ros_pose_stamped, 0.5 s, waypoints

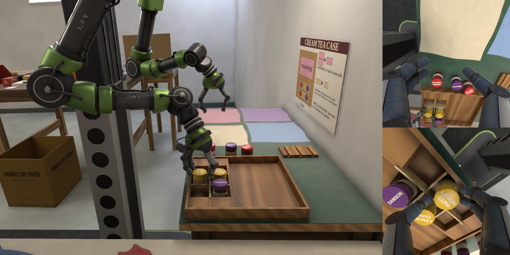R 252 -230 57, 0 0 -100, -79 61 0, 49, tips 0 -34 145, 12 32 146, -12 32 146. L 310 119 162, 0 0 -100, 100 3 0, 61, tips 0 40 145, 12 -39 146, -12 -39 146. Base. Camera 279 -957 487, -6 93 -35, 100 5 -5
right_pose: {position: {x: 0.2524, y: -0.2304, z: 0.0567}, orientation: {x: -0.441, y: 0.897, z: 0.000, w: 0.001}}
right_gripper: {position: 0.0490}
right_thumb: {thumb_x: 0.0000, thumb_y: -0.0338, thumb_z: 0.1449}
right_index: {index_x: 0.0115, index_y: 0.0322, index_z: 0.1464}
right_middle: {middle_x: -0.0115, middle_y: 0.0324, middle_z: 0.1464}
left_pose: {position: {x: 0.3097, y: 0.1186, z: 0.1620}, orientation: {x: 0.698, y: 0.716, z: -0.002, w: 0.000}}
left_gripper: {position: 0.0613}
left_thumb: {thumb_x: 0.0000, thumb_y: 0.0397, thumb_z: 0.1453}
left_index: {index_x: 0.0115, index_y: -0.0387, index_z: 0.1463}
left_middle: {middle_x: -0.0115, middle_y: -0.0387, middle_z: 0.1462}
base: {forward: 0.0000, left: 0.0000, turn_left: 0.000}

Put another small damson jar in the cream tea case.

right_pose: {position: {x: 0.2523, y: -0.2289, z: 0.0558}, orientation: {x: -0.441, y: 0.897, z: -0.001, w: 0.001}}
right_gripper: {position: 0.0510}
right_thumb: {thumb_x: 0.0000, thumb_y: -0.0350, thumb_z: 0.1449}
right_index: {index_x: 0.0115, index_y: 0.0337, index_z: 0.1464}
right_middle: {middle_x: -0.0115, middle_y: 0.0339, middle_z: 0.1464}
left_pose: {position: {x: 0.3096, y: 0.1186, z: 0.1620}, orientation: {x: 0.698, y: 0.716, z: -0.002, w: 0.000}}
left_gripper: {position: 0.0614}
left_thumb: {thumb_x: 0.0000, thumb_y: 0.0399, thumb_z: 0.1452}
left_index: {index_x: 0.0115, index_y: -0.0388, index_z: 0.1461}
left_middle: {middle_x: -0.0115, middle_y: -0.0391, middle_z: 0.1462}
base: {forward: 0.0001, left: 0.0000, turn_left: 0.000}
